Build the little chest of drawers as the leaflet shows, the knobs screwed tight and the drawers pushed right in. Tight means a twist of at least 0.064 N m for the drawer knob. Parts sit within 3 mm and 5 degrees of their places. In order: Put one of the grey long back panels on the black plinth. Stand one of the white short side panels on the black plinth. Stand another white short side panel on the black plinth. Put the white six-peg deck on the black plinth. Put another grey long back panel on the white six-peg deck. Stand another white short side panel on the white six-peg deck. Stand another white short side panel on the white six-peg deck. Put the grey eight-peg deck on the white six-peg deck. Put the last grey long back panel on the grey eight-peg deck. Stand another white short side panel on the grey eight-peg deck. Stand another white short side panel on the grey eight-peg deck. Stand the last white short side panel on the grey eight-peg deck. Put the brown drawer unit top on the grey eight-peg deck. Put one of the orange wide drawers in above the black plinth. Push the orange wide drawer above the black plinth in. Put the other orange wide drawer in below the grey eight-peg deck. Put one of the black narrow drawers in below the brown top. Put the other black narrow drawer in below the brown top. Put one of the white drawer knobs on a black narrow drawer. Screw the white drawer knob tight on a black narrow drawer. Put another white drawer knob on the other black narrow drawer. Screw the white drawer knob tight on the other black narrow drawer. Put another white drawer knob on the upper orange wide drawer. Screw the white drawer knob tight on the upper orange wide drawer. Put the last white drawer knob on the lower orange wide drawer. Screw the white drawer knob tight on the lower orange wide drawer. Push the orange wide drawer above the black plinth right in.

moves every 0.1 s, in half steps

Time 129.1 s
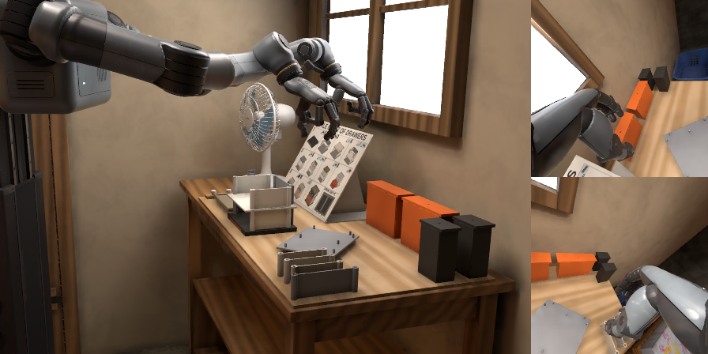C512 R528538589506600506582498443050t517513624i527580625m506580624r487540567e462501524 L554541643498600494406500535050t517487624i527420624m506419625r487460567e451511672

B463501482
R515510505 L515512507 B478500489
L511510505
hold
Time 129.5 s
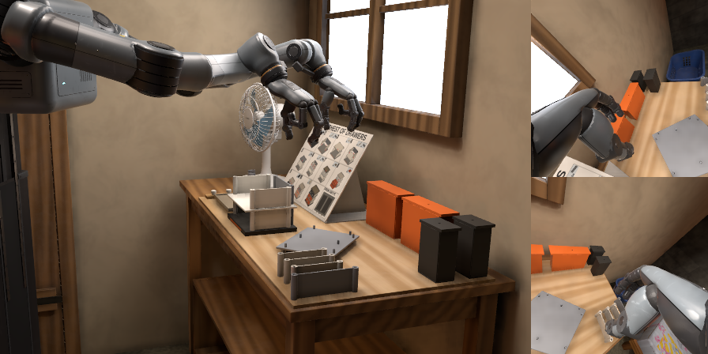C512 R522540586505600506581499441050t517513624i527580625m506580624r487540567e448501522 L549543639497600494407499538050t517487624i527420624m506419625r487460567e444511669

hold
hold
hold
hold
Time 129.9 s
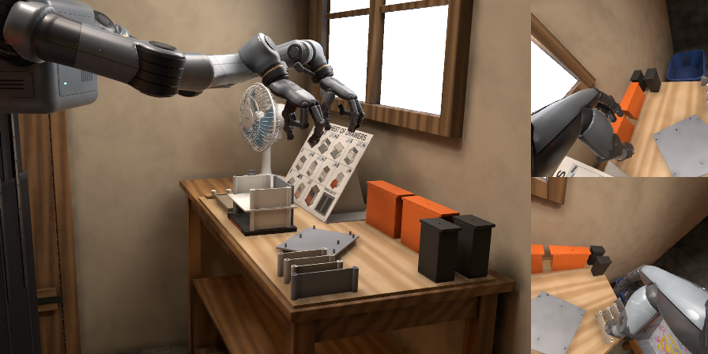C512 R522540586505600505581499441050t517513624i527580625m506580624r487540567e449501522 L550543639497600494407499538050t517487624i527420624m506419625r487460567e444511669

R500504500 L500504500
R502512500e500512500 L502512500e500512500
R500522500e500524500 L500524500e500524500
R500530500e500532500 L500530500e500532500
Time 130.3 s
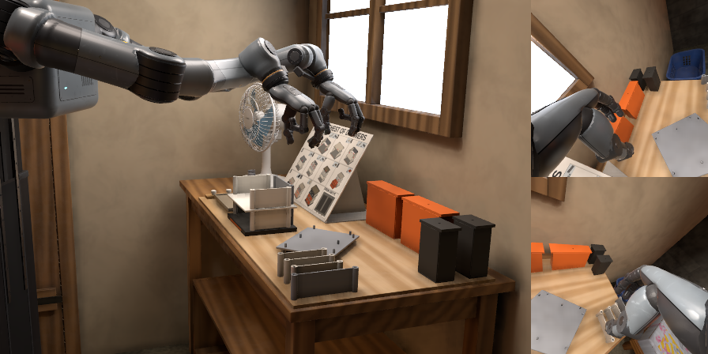C512 R522542586505600505581499441050t517513624i527580625m506580624r487540567e449504522 L550546639497600494407499538050t517487624i527420624m506419625r487460567e444514669

R500538500e500538500 L500538500e500538500
R498546500e500544500 L498546500e500544500
R500552500e498546500 L500550500e498546500
R500550500e498544500 L500548500e500544500
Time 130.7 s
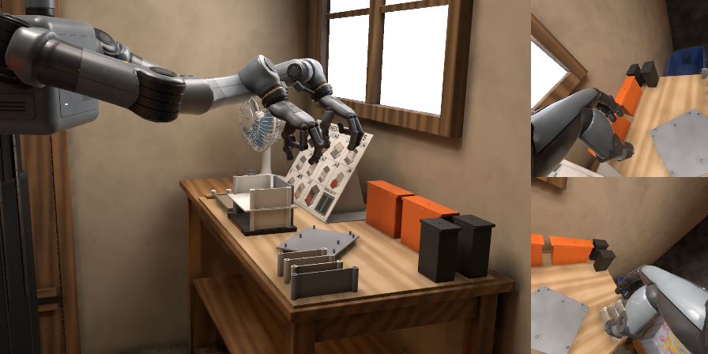C512 R522554586505600505581499441050t517513624i527580625m506580624r487540567e449513522 L550557639497600494407499538050t517487624i527420624m506419625r487460567e444523669

R500544498e500542500 L500544500e500542500
R498540498e500542500 L500540500e500540500
R498536500e500540500 L500536500e500540500
R500538500e500540500 L498538500e500540500
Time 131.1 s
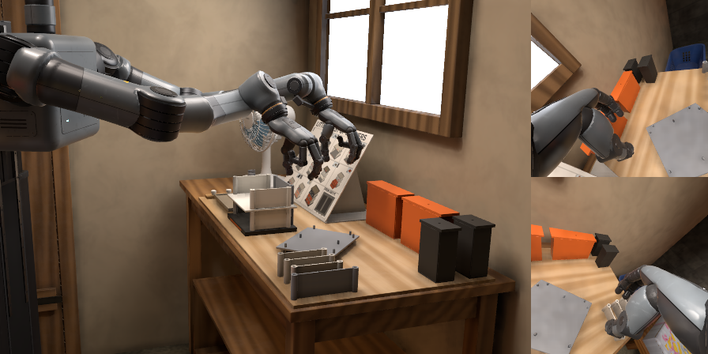C512 R522563586505600505581499441050t517513624i527580625m506580624r487540567e449522522 L550566639497600494407499538050t517487624i527420624m506419625r487460567e444532669

R500538500e500538500 L500538500e500540500
R500542500e500540500 L500542500e500540500
R500540500e500540500 L500540498e500540500
R500540500e500542500 L500540500e500540500
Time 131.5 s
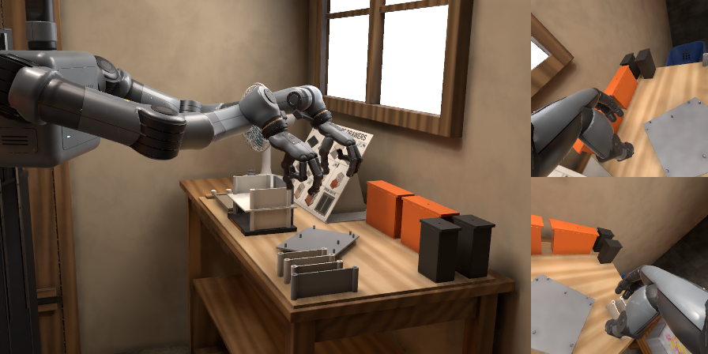C512 R522572586505600505581499441050t517513624i527580625m506580624r487540567e449531522 L550575639497600494407499538050t517487624i527420624m506419625r487460567e444541669

R498538500e500540500 L500538500e500540500
R498538500e500540500 L498536500e500540500
R500540500e500540500 L498538500e500540500
R500542500e500540500 L500542500e500540500
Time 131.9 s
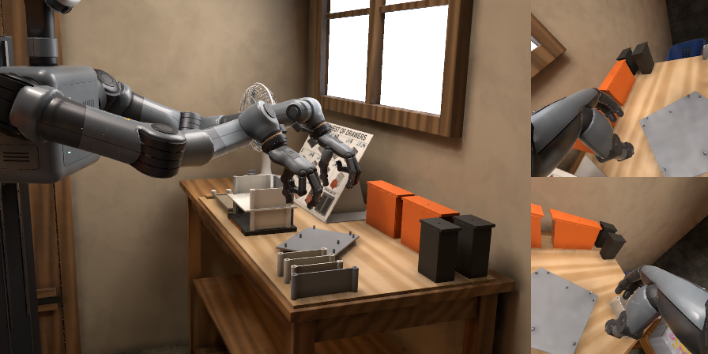C512 R522580586505600505581499441050t517513624i527580625m506580624r487540567e449540522 L550583639497600494407499538050t517487624i527420624m506419625r487460567e444549669

R500538500e500538500 L500538500e500538500
R500536500e500538500 L500536500e500538500
R500538500e500540500 L500538500e500540500
R500540500e500540500 L500540500e500542500
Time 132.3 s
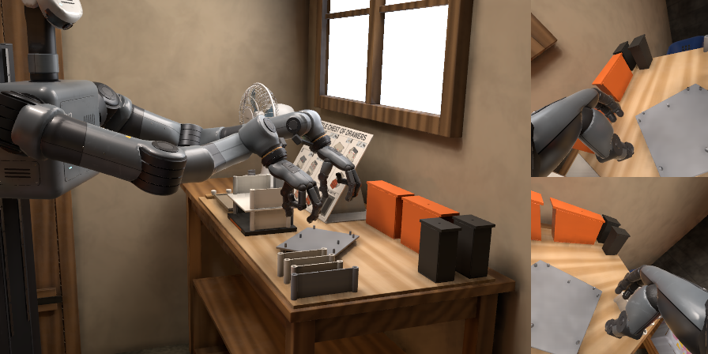C512 R522589586505600505581499441050t517513624i527580625m506580624r487540567e449548522 L550592639497600494407499538050t517487624i527420624m506419625r487460567e444558669

R500540500e500542500 L500540500e500542500
R500540500e500542500 L500540500e500540500
R498538500e500540500 L498538500e500540502
R498532500e500536498 L498532500e500538502
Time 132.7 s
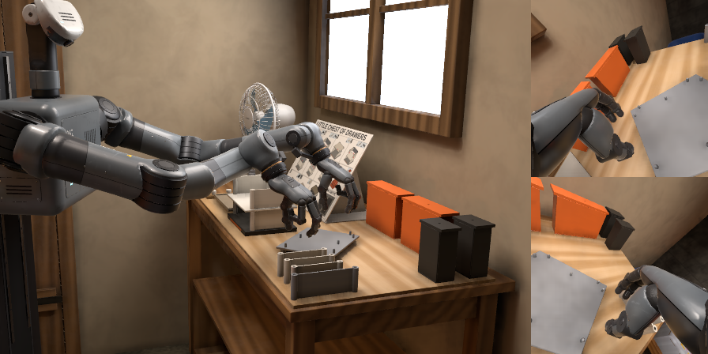C512 R522597586505600505581499441050t517513624i527580625m506580624r487540567e449557522 L550600639497600494407499538050t517487624i527420624m506419625r487460567e444567669

R500524500e502530498 L500524500e502532500
R500514500e502518500 L500514500
hold
hold
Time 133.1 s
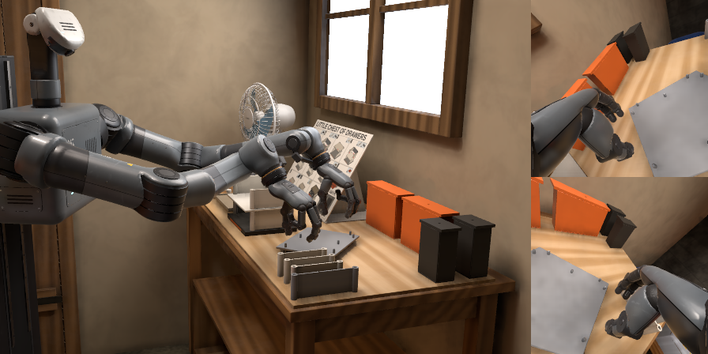C512 R522600586505600505581499441050t517513624i527580625m506580624r487540567e449561522 L550603639497600494407499538050t517487624i527420624m506419625r487460567e444571669

hold
hold
R504514501 L500512502
R503524503500498500500 L499522504500498500500
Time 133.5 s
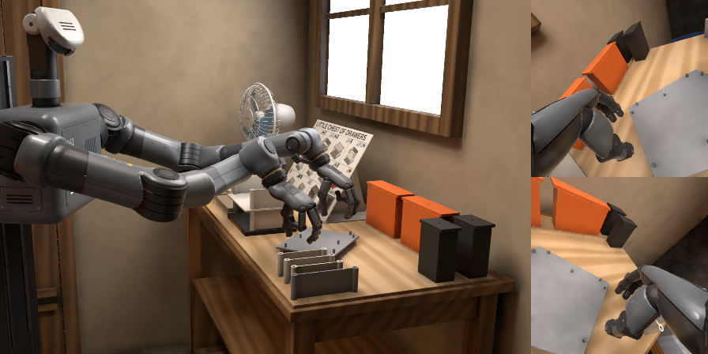C512 R523602586505600505581499441050t517513624i527580625m506580624r487540567e449561522 L549605639497600494407499538050t517487624i527420624m506419625r487460567e444572669

R502528502 L499526504
R502524500 L500524502
R500514498 L500516500
hold
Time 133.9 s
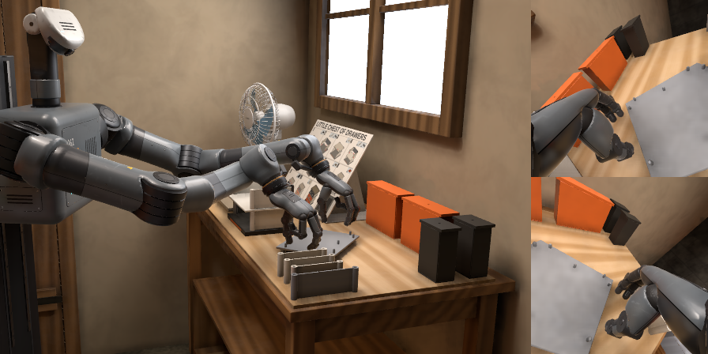C512 R523606587505600505581499442050t517513624i527580625m506580624r487540567e448563523 L549609640497600494407499537050t517487624i527420624m506419625r487460567e443574669

hold
R500500500
R500502500
R500508500 L500506502502498502500
R500514500500498500500 L498512502
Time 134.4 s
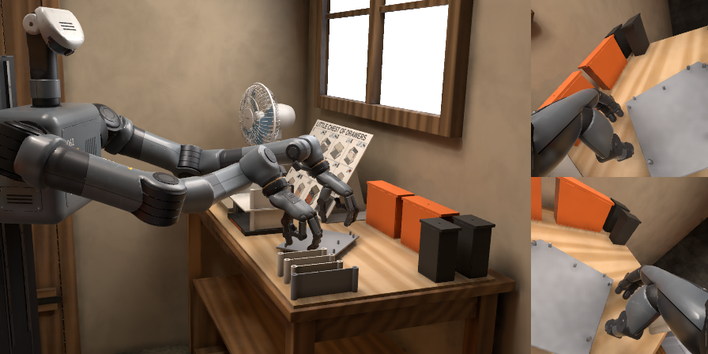C512 R523607586505600505581499442050t517513624i527580625m506580624r487540567e448564523 L549609640496600495407498536050t517487624i527420624m506419625r487460567e443573669

R500524500 L498522500
R500530500 L498530500
R500528502 L500530500
R500522502 L500522498
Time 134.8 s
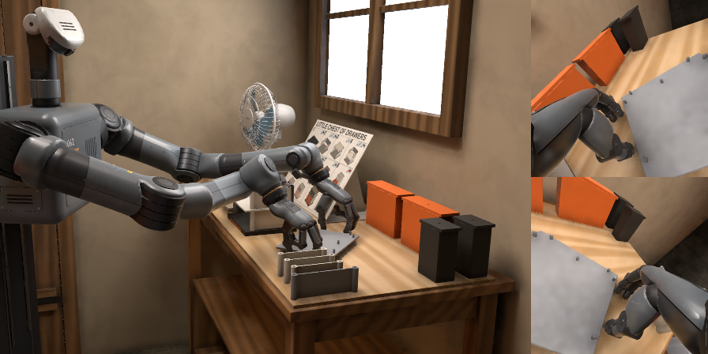C512 R523612587505600505582499442050t517513624i527580625m506580624r487540567e447566523 L549615640496600495407498536050t517487624i527420624m506419625r487460567e443575668

R500514502 L498514498
R502508502 L497506497
R503502505 L497502495
R503500507 L497502493m500501499
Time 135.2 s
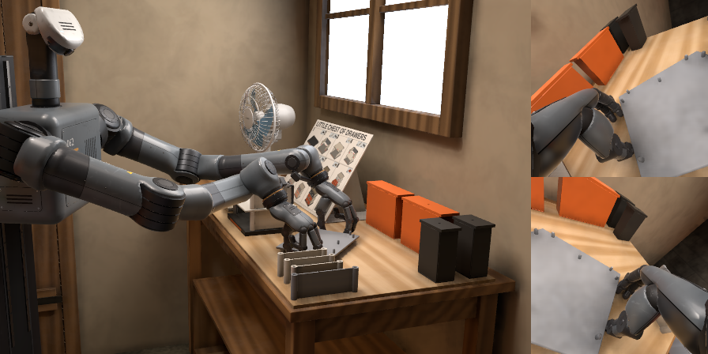C512 R524614587505600505582499442050t517513624i527580625m506580624r487540567e447567524 L549616639496600495407498536050t517487624i527420624m506419625r487460567e442576668

R505502507 L495502493
R504500509 L496502491
Li500500501
R502500509m500501501 L498500491498502502500
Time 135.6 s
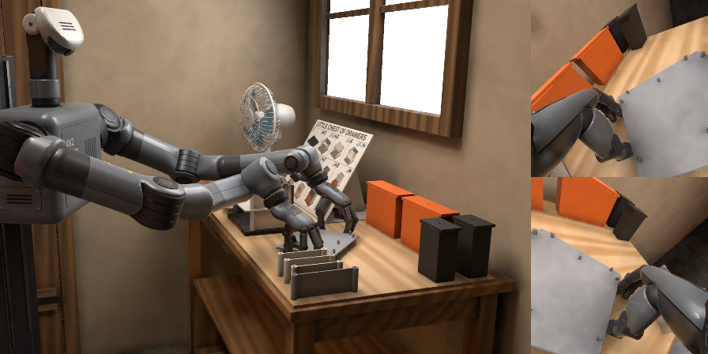C512 R524614588505600505581499442050t516513624i526579625m506580624r487540567e447567525 L548616639496600495407498535050t516486623i527420625m506420624r487460567e442577668

R502496509507498497500i500501499 L498496491493502503500
R501490506511498494500t502500500 L498492491490502506500
R499486506514498493500 L500486492486502507500t502501500
R499482504516498491500i500501500 L498482491484502509500
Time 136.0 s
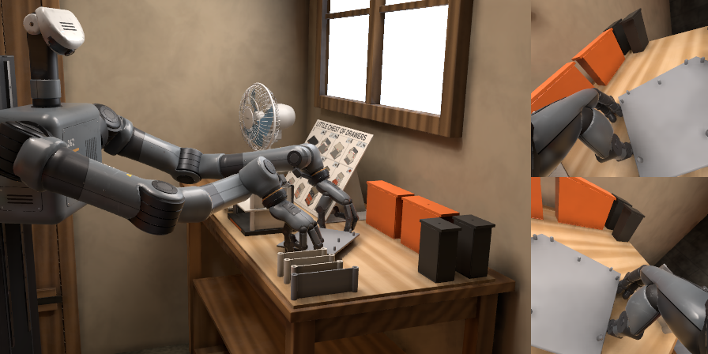C512 R524612588509599512581500441050t516514623i527580624m506580625r487540567e447568522 L548615639492599488406497535050t516486623i527419625m506420624r487460567e443576668

R499486506t503500500 L497488493489504506500
R501492506e500494492 Li500501499
R500496508502498498500 L498498491
Ri500500501
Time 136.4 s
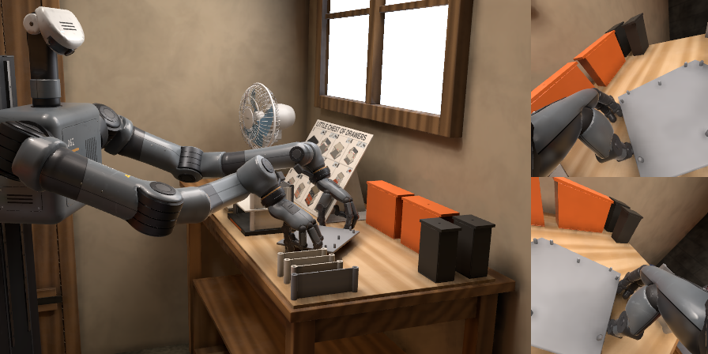C512 R524611588510598515581500441050t516514623i527580624m506580625r487540567e446568519 L548614639490598485407496536050t517487623i527420624m506420624r487460567e443575667

Li500501500
R501492506t504499501 L496494489
R501476506 L496478489
R503454507t504499500 L496456491
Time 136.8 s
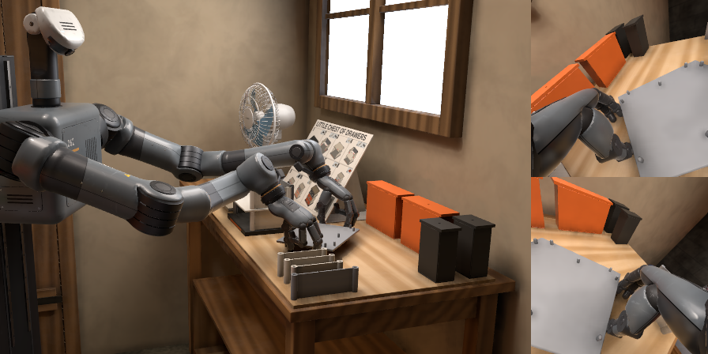C512 R524609588510598515581500442050t516513624i527580625m506580625r487540567e447567519 L548611639490598485407496536050t516487623i527420624m506420624r487460567e444574668

R501430506 L496432491
R500416508 L496418491
R500408508e514458503 L496408489498502500500
R500406510502496500500e514454503 L493408494498500502500t502500501
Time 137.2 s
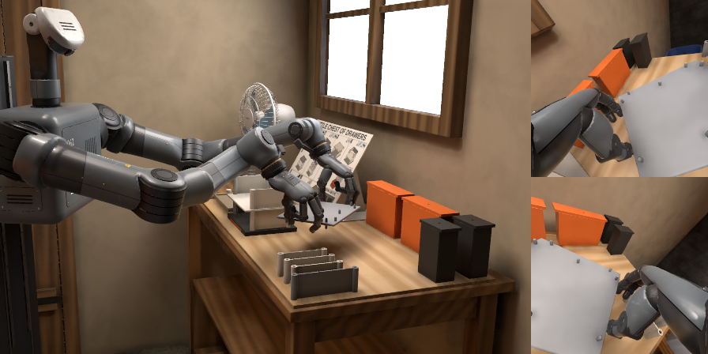C512 R524591588511598515581500442050t516513623i527580625m506580625r487540567e449561519 L549594639491598484406497535050t516487623i527420624m506420624r487460567e446569669

R494408517502490500500e511460506 L480410506498496502500
R490414528500486500500t504500500i500501499e509462514 L465416521498490500500
R482434545500478500500e508468518 L444434541500484500500i500501501
R477456558502472500500e505478515 L428456560500476502500
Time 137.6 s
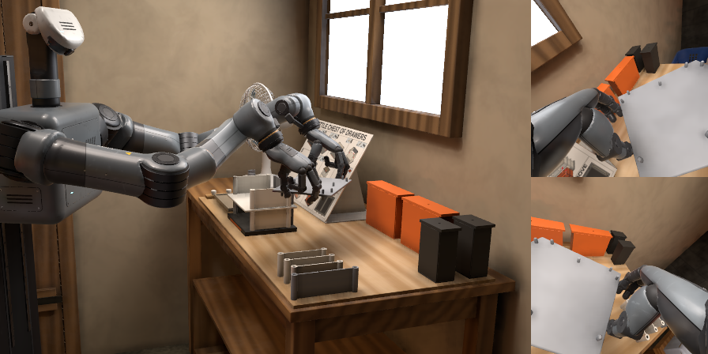C512 R522577592509598516586501449050t516514623i527580624m506580625r487540567e451554520 L542579646492598484404497526050t516486624i527420625m506420624r487460567e442565676

R476474564502468500500 L420478566498472502500i500502500
R475488566502466500500t504500501 L416490566498472502500t503500500
R475494566502466500500 L415496561500472502500t503500499
R475496568502468500500t505499501i500500501 L415498559500472502500
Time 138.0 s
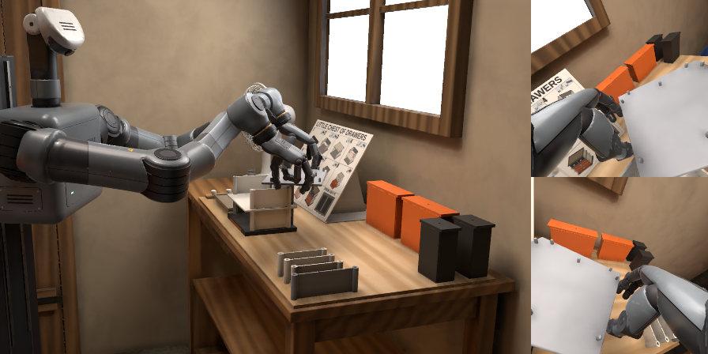C512 R517574604504598518595502470050t516514624i527580624m506580625r487540567e451552524 L525576661496598483400497504050t516486624i527420625m506420624r487460567e426570690

R474498572502468500500 L417498560499472504500
R474498574502466500500 L418498558499472504500
R473498576504466501500 L416498557500472502500
R473496578504466501500 L416498555500472502500
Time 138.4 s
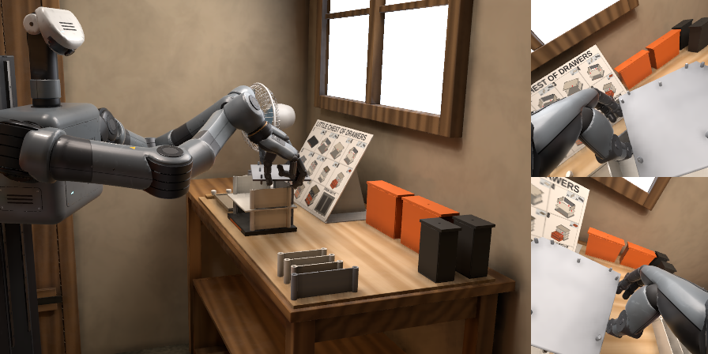C512 R512575618499598518600503493050t517513624i527580625m506580625r487540567e451552530 L508576676500599483402496481050t516486623i527420625m506420624r487460567e408573698

R472496580502468500500t504500500i500501500e496488538 L417498553500472502500
R473498578502468500500e497486542 L422498548500472502500
R475502566502472500500e496490536 L436502539500478502500t503500501
R481508551504480501500t504500500 L454508525500484502500
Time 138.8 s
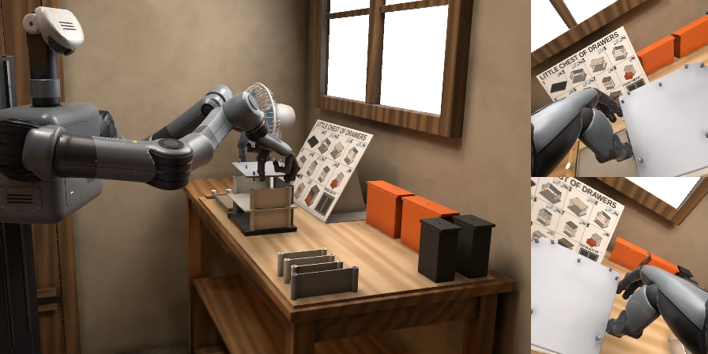C512 R507575632494598517599503515050t517514624i527580625m506580625r487540567e451549538 L491576688503599484408496461050t516487623i527420625m506420624r487460567e393577700

R487518532t504500499 L476520509
R490526516502494500500 L492528498t504500500
R494520511 L499520494
Rt504499500
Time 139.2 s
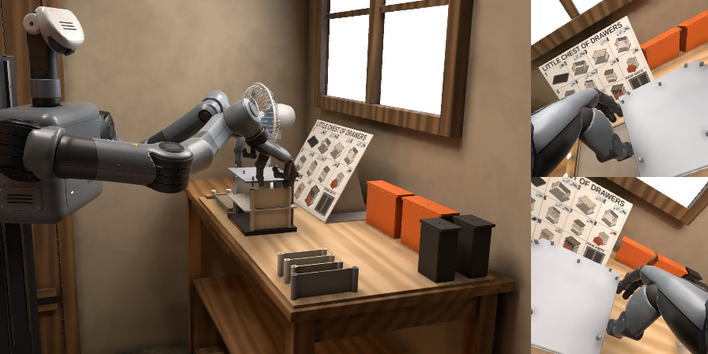C512 R507580635493598517598504519050t517514623i527580625m506580625r487540567e450551539 L488580690502599484410495457050t517487624i527420625m506420624r487460567e388580699

hold
hold
R492498508502498498500 Lt503500500
R490500510 L499500494500502498500
